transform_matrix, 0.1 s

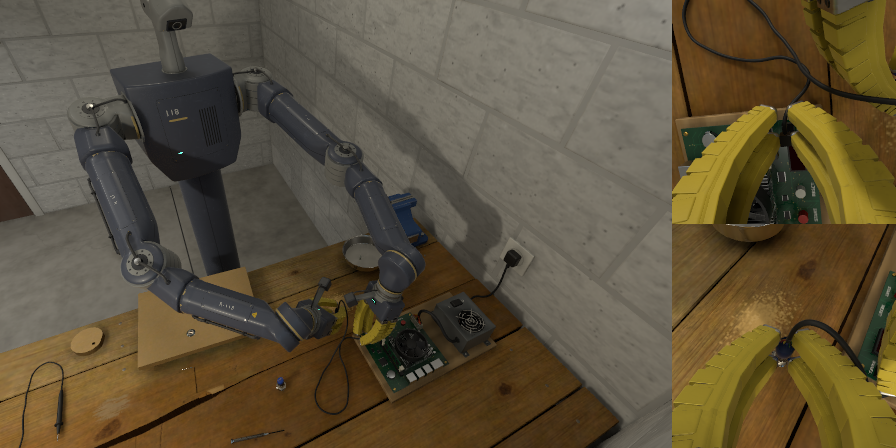R 697 83 45, -18 75 -63, 97 24 0, 9. L 805 88 56, 0 -35 -94, -97 21 -8, 8. Camera 1117 -295 871, -57 48 -67, 62 79 4
right matrix: -0.154 0.971 -0.185 0.697 0.612 0.241 0.754 0.083 0.776 0.003 -0.631 0.045; gripper: 0.009
left matrix: -0.225 -0.974 0.002 0.805 -0.914 0.210 -0.347 0.088 0.337 -0.080 -0.938 0.056; gripper: 0.008

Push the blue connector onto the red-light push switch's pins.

right matrix: -0.122 0.982 -0.145 0.697 0.628 0.190 0.754 0.083 0.768 0.001 -0.640 0.046; gripper: 0.020
left gripper: 0.000
